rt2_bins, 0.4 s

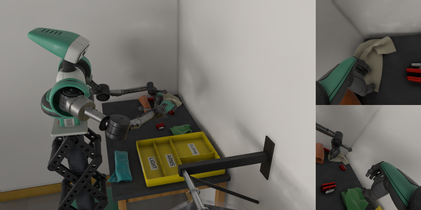R 545 -12 180, 35 45 -82, 52 63 58, 36, tips 15 21 124, 21 72 126, 4 72 125, -13 73 122, -28 75 109. L 566 393 16, 1 2 -100, -56 -83 -2, 37, tips 15 -21 124, 21 -73 126, 4 -73 125, -12 -74 122, -27 -75 109. Base. Camera 205 -1562 1069, 16 87 -47, 98 -19 -3

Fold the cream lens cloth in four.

0 128 128 128 128 128 128 159 128 128 128 128 128 128 128 128 128 128 128 128 128 128 128 128 128 126 128 128 128 174 128 124 128 128 133 128 128 132 128 128 132 128 128 132 128 128 128 128
